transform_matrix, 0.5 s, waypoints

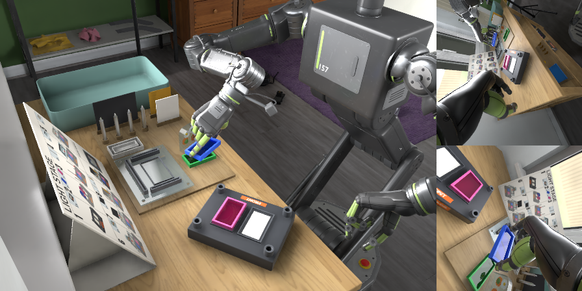R 479 -97 912, 14 -37 -92, 95 33 1, 59, tips 15 -4 124, 15 95 127, 6 45 63, -10 43 56, -22 42 52. L 418 362 934, 51 4 -86, -9 100 0, 12, tips 15 -28 124, 15 -65 125, 6 -43 74, -10 -40 66, -21 -39 60. Base. Camera 948 610 1567, -47 -64 -62, -81 59 1
right matrix: -0.294 0.946 0.138 0.479 0.868 0.325 -0.374 -0.097 -0.399 0.010 -0.917 0.912; gripper: 0.059; thumb: 0.015 -0.004 0.124; index: 0.015 0.095 0.127; middle: 0.006 0.045 0.063; ring: -0.010 0.043 0.056; little: -0.022 0.042 0.052
left matrix: -0.857 -0.092 0.507 0.418 -0.081 0.996 0.043 0.362 -0.509 -0.004 -0.861 0.934; gripper: 0.012; thumb: 0.015 -0.028 0.124; index: 0.015 -0.065 0.125; middle: 0.006 -0.043 0.074; ring: -0.010 -0.040 0.066; little: -0.021 -0.039 0.060
base: 0.000 0.000 0.000

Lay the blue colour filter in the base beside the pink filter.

right matrix: -0.399 0.897 0.192 0.486 0.827 0.443 -0.348 0.089 -0.397 0.020 -0.918 0.889; gripper: 0.044; thumb: 0.016 0.017 0.126; index: 0.016 0.083 0.128
left matrix: -0.856 -0.091 0.508 0.418 -0.081 0.996 0.042 0.362 -0.510 -0.005 -0.860 0.934; thumb: 0.015 -0.027 0.125; index: 0.015 -0.066 0.125
